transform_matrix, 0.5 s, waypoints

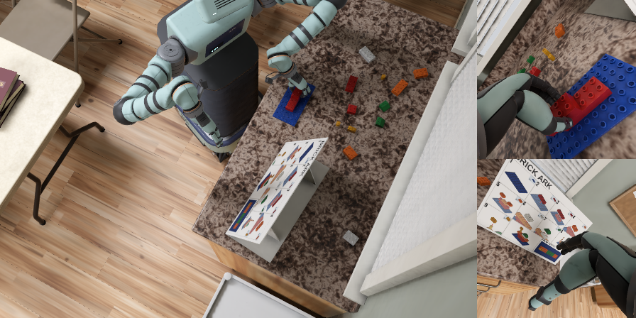R 477 -315 291, 0 0 -100, 100 0 0, 81, tips 13 -10 103, 18 89 104, 3 90 105. L 467 91 42, 0 0 -100, -92 -40 0, 28, tips 12 -18 104, 18 -58 105, 3 -58 104. Base. Camera 1076 -580 1870, -28 17 -95, 62 78 -5
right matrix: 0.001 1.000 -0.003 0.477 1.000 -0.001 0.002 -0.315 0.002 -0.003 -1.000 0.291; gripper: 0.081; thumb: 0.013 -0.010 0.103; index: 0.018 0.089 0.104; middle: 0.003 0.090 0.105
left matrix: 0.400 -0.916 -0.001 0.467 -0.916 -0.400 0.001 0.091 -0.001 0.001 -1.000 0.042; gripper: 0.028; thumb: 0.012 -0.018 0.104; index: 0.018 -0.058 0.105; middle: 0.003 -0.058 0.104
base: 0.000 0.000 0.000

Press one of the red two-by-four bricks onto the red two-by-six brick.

right matrix: 0.001 1.000 -0.001 0.476 1.000 -0.001 0.001 -0.314 0.001 -0.001 -1.000 0.292
left matrix: 0.397 -0.918 -0.005 0.466 -0.918 -0.397 0.006 0.093 -0.007 0.003 -1.000 0.064; gripper: 0.046; thumb: 0.012 -0.009 0.104; index: 0.018 -0.069 0.106; middle: 0.003 -0.069 0.106
base: 0.000 0.000 0.001
